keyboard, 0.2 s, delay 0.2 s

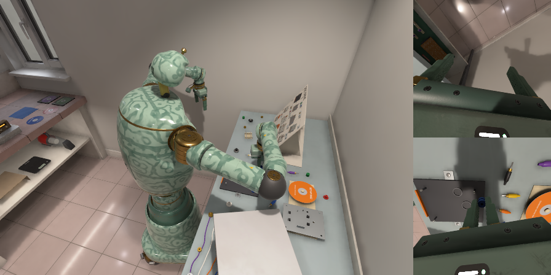R 220 773 719, 0 100 0, 100 0 -4, 15. L -76 723 1234, 1 100 1, -46 0 89, 110. Base. Camera 857, -3 63 78, 100 5 0

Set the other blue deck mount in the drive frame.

R> a1 f1 x5
